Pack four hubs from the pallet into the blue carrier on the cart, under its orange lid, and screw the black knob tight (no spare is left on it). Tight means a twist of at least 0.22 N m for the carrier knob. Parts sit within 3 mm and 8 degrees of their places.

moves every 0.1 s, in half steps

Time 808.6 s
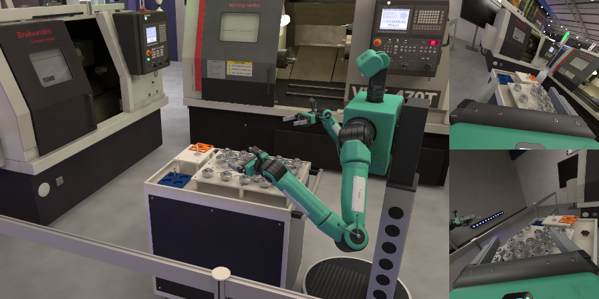C524 R586674743406507466467511594110e697741766 L515673624441508581576469558110e617722549

R502498502 L502498502
R502496502 L502494502
R504488499e500488500 L504486499e500488500
R504476499e502476498 L504476499e502476502
R504464499e502464498 L504464499e500466502
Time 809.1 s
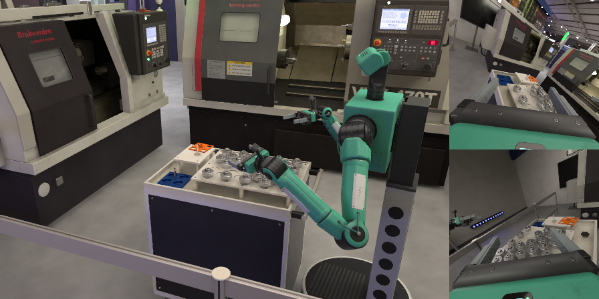C524 R586670743406507466467511594110e696738766 L515669624441508581576469558110e617719549

R502456502e498460500 L502456502e498458500
R502448502e493456505 L502448502e493454497
R502448502e489456506 L502446502e493454495
R504454499e494458503 L504452499e495456497
R504456499e498460500 L504456499e498460500
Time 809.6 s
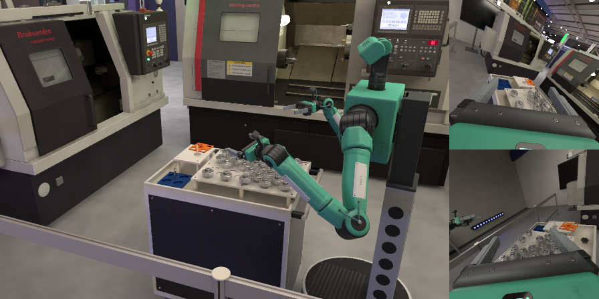C524 R586657743406507466467511594110e695727767 L515656624441508581575469558110e616707548

R504458499e500460500 L504456501e498460500
R502460502e502460498 L502458502e500460500
R502460502e502460500 L502460502e500460500
R502458502e500460500 L502458502e500460500
R504456499e498458500 L504456499e498458500
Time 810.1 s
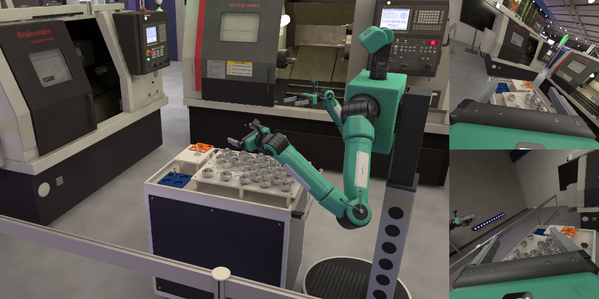C524 R586646743406507466467511594110e695716767 L515645624441508581575469558110e616696548

R504456499e500458500 L504456499e500458500
R504458501e502458500 L504458501e500458500
R502458502e500458500 L502456502e498458500
R502458502e500458500 L502456502e498458500
R504458501e500458500 L504456499e500458500
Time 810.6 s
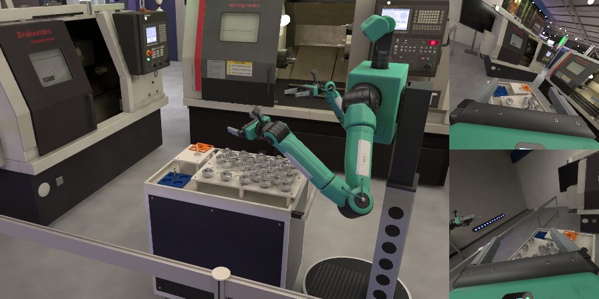C524 R586634743406507466467511594110e695704767 L515633624441508581575469558110e616684548

R504458499e500460500 L504458499e500460500
R504460499e500460498 L504460501e500460500
R502466502e507462495 L502466502e503462504
R502478502e513468494 L502476502e505472505
R504490501 L504488499
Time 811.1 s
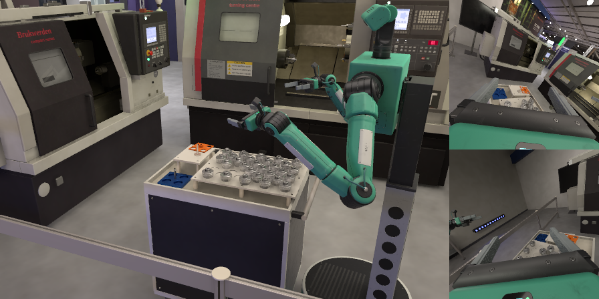C524 R586626743406507466467511594110e697694766 L515625624441508581576469558110e617674549

R504496501
hold
L502496502
hold
hold
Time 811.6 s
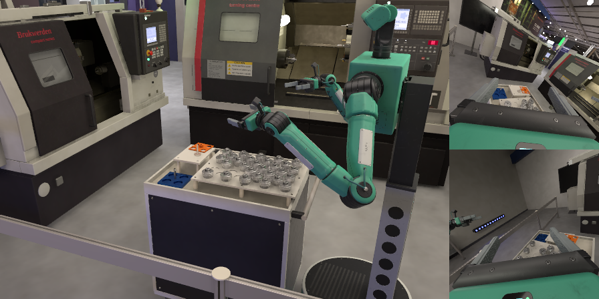C524 R586626743406507466467511594110e697693766 L515625624441508581575469558110e617674549

B500500503
B501501511
B502501520
B502501529
B503502538
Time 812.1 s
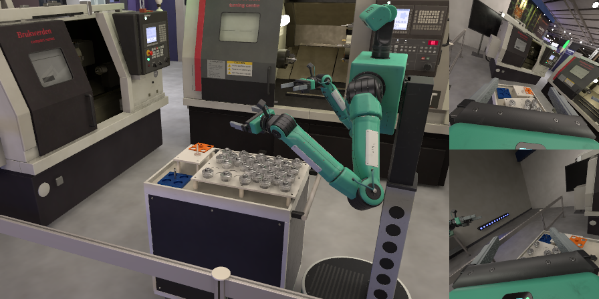C524 R581626738408507461461511592110e690693767 L516625615437508577572469562110e623674546

B504503546
B504503553
B504503559
R504498499 B505503565
B505504571
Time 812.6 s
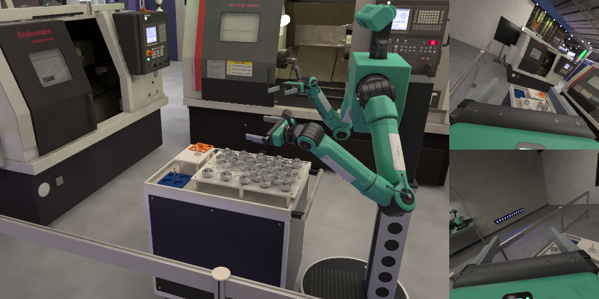C524 R563626712420507440441511580110e665693767 L529625577420508560555469577110e646674536

B505505575
B506505578
B506504579
B506504580
B506504581
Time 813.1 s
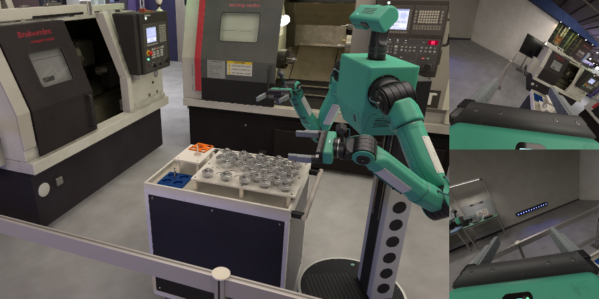C524 R549626674442507419420511559110e631693757 L558625536406508534530469590110e680674531

B506505580
B505505577
B505504574
B505503570
B505503564
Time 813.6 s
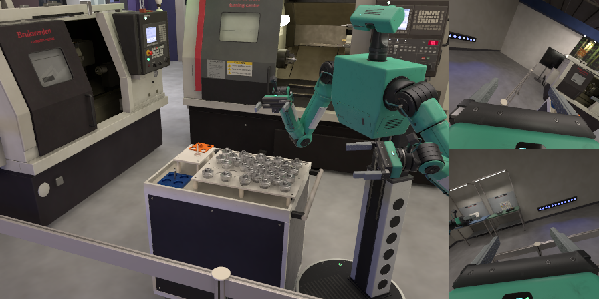C524 R548626637467507406407511534110e602693739 L595625506400508506503469595110e714674537

B505503558
B504503552
B503503544
B503502536
B502501528
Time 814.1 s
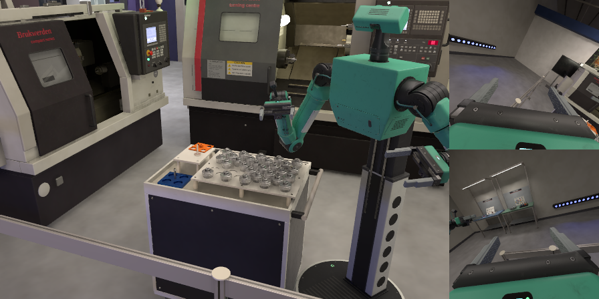C524 R551626616482507402402511518110e587693723 L619625494401508490488469594110e735674545

B501501519
B501501509
hold
hold
hold
hold
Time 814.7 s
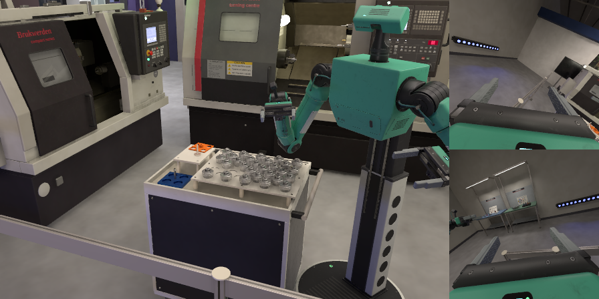C524 R552626611486507401402511515110e584693720 L624625492401508486485469594110e738674547

R499500504500500500460
R482512515502504498500
R465524531506510497500
R447538546511516494500
R433550557513520492500
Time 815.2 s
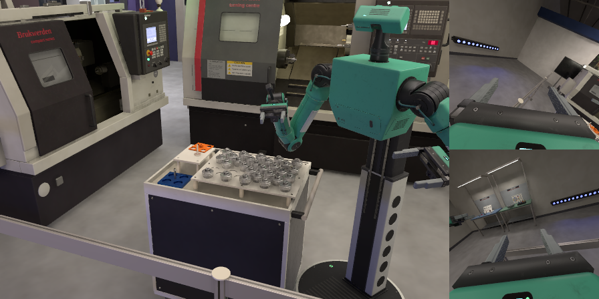C524 R545631617479512403403513522070e587692726 L624625492401508486485469594110e738674547

R426556562515522491500
R426556564517522491500
R427556566517524491500
R428558566517524491500
R430558565517524491500
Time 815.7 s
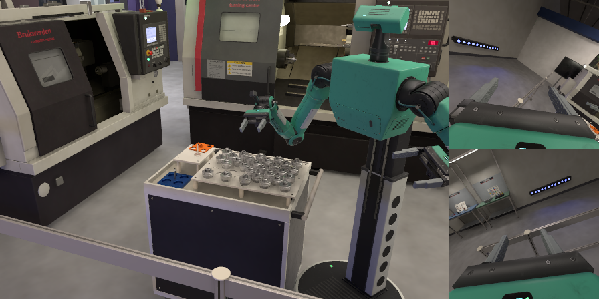C524 R525647634462529412412516544070e592689738 L624625492401508486485469594110e738674547

R431558567516526489486
R433560571516526489500
R436560572517524491500
R440560572515522493500
R442558571513518494500
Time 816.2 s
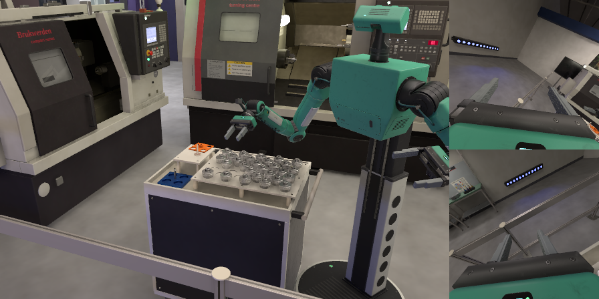C524 R506664652447545428425515565056e595687744 L624625493401508486485469594110e738674547

R444558575513516494500
R449560576511518494500
R453562578513520492500
R458560581513520492500
R460560582515520493500
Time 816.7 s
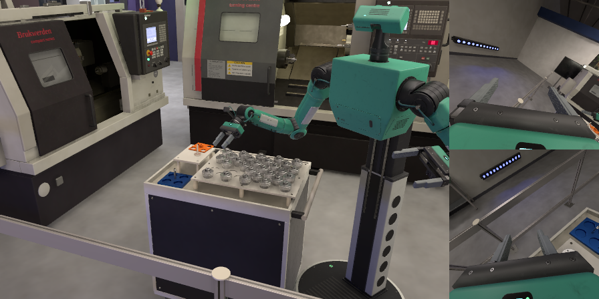C524 R492680673440556443438512578056e598685749 L624625493401508486485469594110e738674547

R464564584515520493500
R467564585515522491500
R466566583515522491500
R471568574515522491500
R476568561515520491500
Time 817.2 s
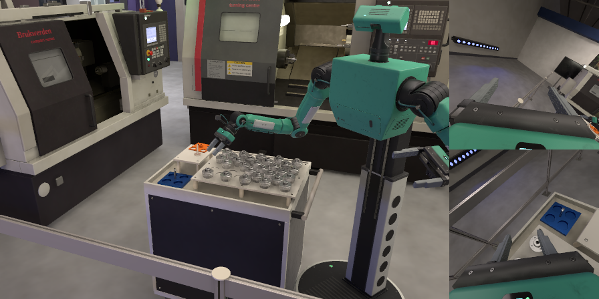C524 R482699695436568464456505589056e599684751 L624625493401508486485469594110e738674547

R487558539513516494500
R495544519508512497500
R501524506
R502506502502502500500
hold
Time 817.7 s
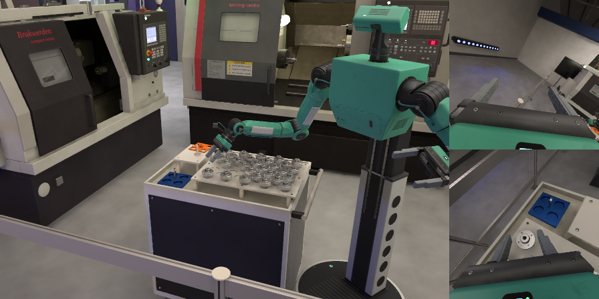C524 R480709700435572475464500593056e600686748 L624625493401508486485469594110e738674547

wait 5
R502498502
hold
R502498502
hold
R500500500
R498516498
R495534495
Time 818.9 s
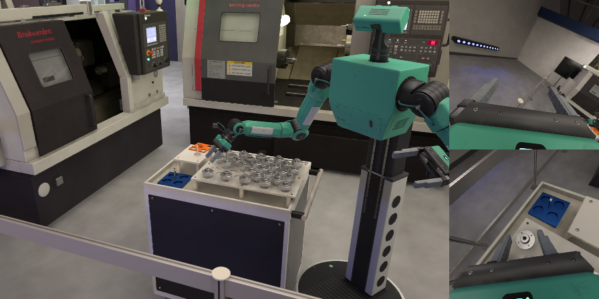C524 R479710700435572475464500593056e600687747 L624625493401508486485469594110e738674547

R492546491
R491550494
R491542496
R493530497
R496514499
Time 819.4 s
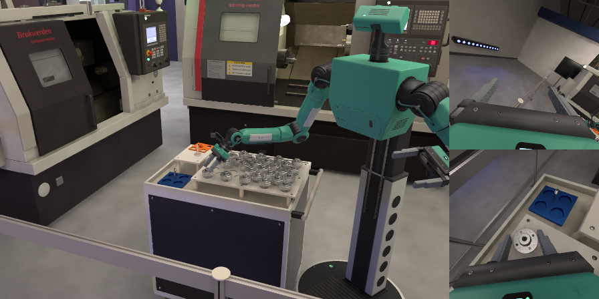C524 R476722698435572475464500593056e599689743 L624625493401508486485469594110e738674547

hold
hold
R502498502500500500460
R502498502500500500460
R502500502500500500460
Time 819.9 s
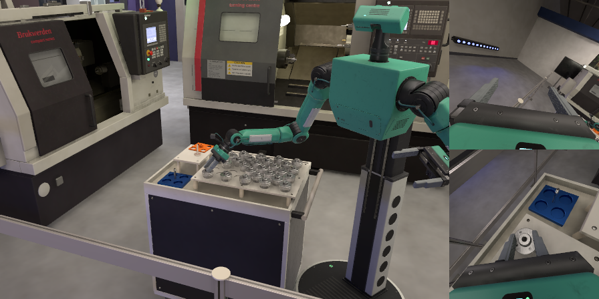C524 R476723698435572475464500593026e599689743 L624625493401508486485469594110e738674547

R502500502500500500474
hold
hold
R502478500
R500454500
R490428502e479492506
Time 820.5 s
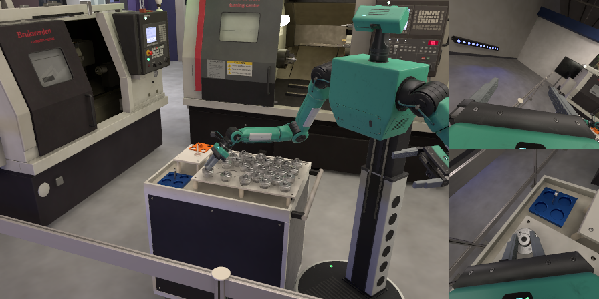C524 R476718698435572475464500593026e598688744 L624625493401508486485469594110e738674547

R476418504498502500500
R445438508500510500500
R417470511500516500500
R402490511500518502500
R401496512500518502500
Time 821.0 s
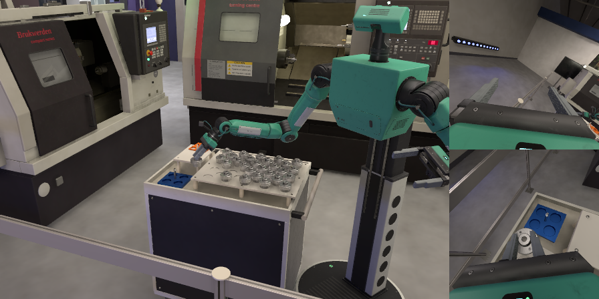C524 R459706700433572482473500596026e582686738 L624625493401508486485469594110e738674547

R404500511500518500500
R411508512500516502500
R433532510500512502500
R456556506500508500500
R482572501
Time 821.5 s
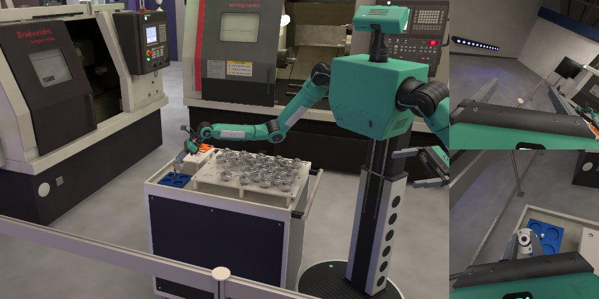C524 R437714702432572490486500599026e566682727 L624625493401508486485469594110e738674547

R498574502e501510473
R504562501500500502500
R504544499
R504522501
hold
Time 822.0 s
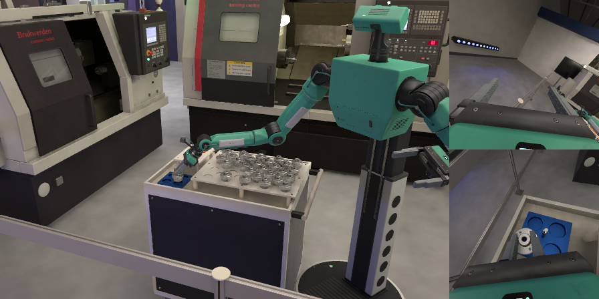C524 R436729702431572491487500599026e566683723 L624625493401508486485469594110e738674547

hold
hold
R503512504
R501528506
R501528504
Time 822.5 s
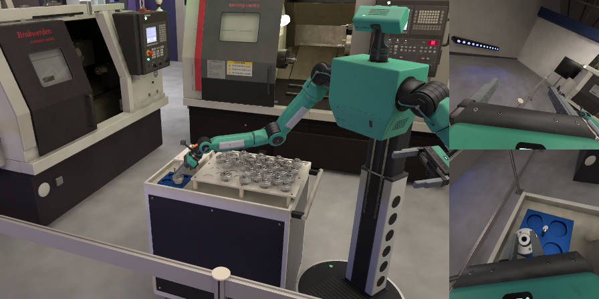C524 R437732703431572491486500599026e566683722 L624625493401508486485469594110e738674547

R502520502
R502516502
R502516502
R502510500
hold
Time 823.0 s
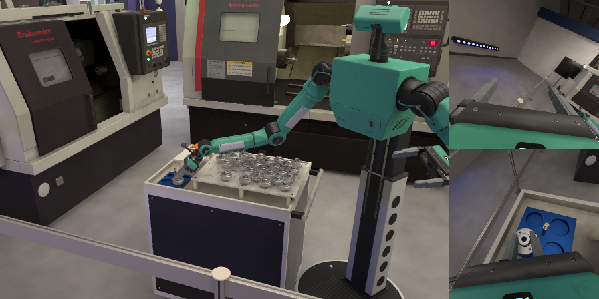C524 R436736703431571490486500599026e565683721 L624625493401508486485469594110e738674547

hold
hold
R504510501500500498512
hold
hold
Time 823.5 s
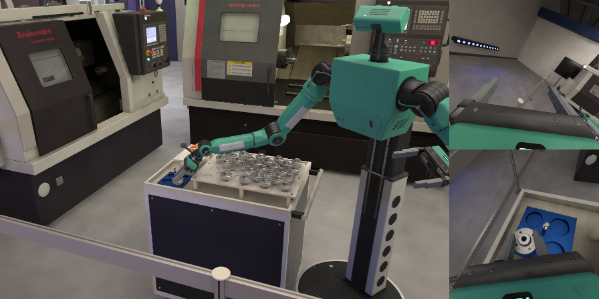C524 R436736703431571490487500599037e565683721 L624625493401508486485469594110e738674547

hold
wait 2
R506488501
R513464502
R518430507
R530416511500500500518
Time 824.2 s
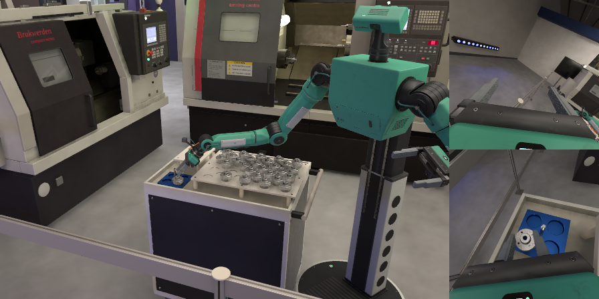C524 R439726704431572490487500599038e568684725 L624625493401508486485469594110e738674547

R549422524500502500500e539508538
R564442539500504500500e554512543
R576468551500504500500e568512549
R582486558500504500500e576512551
R584494560500504498500e580508549
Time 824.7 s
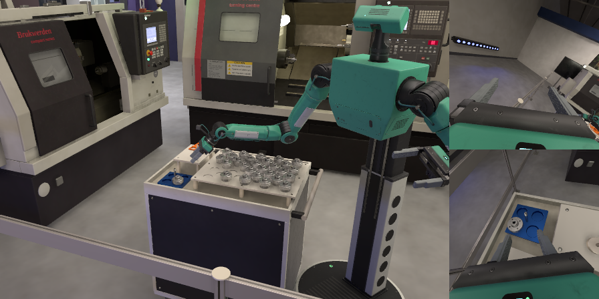C524 R456715714431572493489500599056e584687738 L624625493401508486485469594110e738674547

R586496560500504498500
R586496558500504500500
R586496560500504500500
R584496560500504500500
R584496558500504500500
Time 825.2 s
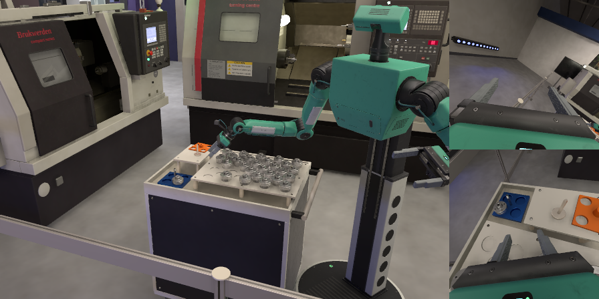C524 R481714731431572495493500600056e607686750 L624625493401508486485469594110e738674547

R583496556500506498500
R577496555
R561496544500504500500
R540496529
R521500515
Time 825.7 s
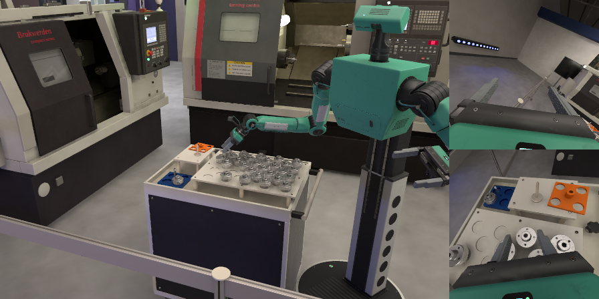C524 R497713742431572498497500600056e626683756 L624625493401508486485469594110e738674547

hold
hold
hold
hold
R494510501
R487522498
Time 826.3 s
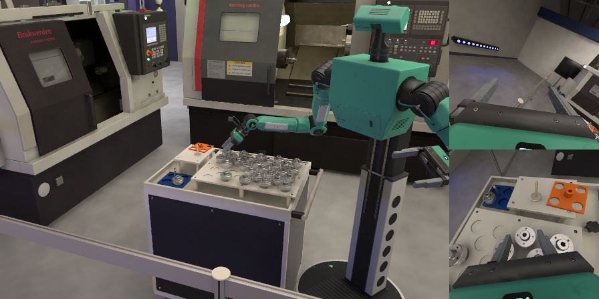C524 R497714743431573498497500600056e626683755 L624625493401508486485469594110e738674547

R484530499
R482532499
R486528499
R492522499
R498512502
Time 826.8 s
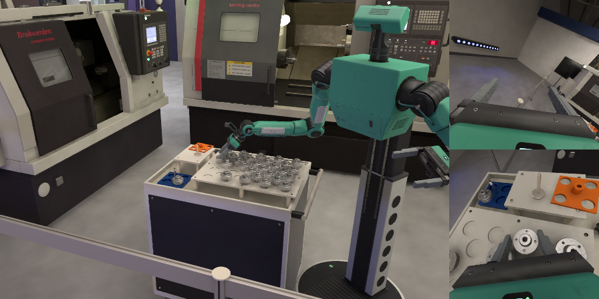C524 R493722742431573498497500600056e623685753 L624625493401508486485469594110e738674547

hold
hold
R502498500500500500460
R502498500500500500460
R502500502500500500460
